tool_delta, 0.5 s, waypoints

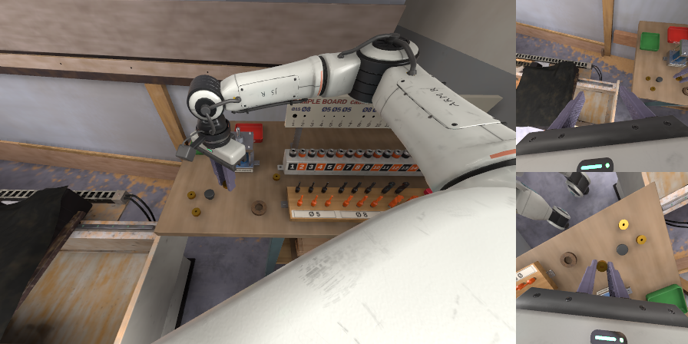R -92 410 300, 0 100 0, -81 0 58, 25. L -447 164 125, -14 86 48, 96 -1 29, 85. Base. Head -26 50. Camera 489, 0 77 64, 100 0 0

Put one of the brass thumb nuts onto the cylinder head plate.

R412511418500499403475 L500500500 B500500500
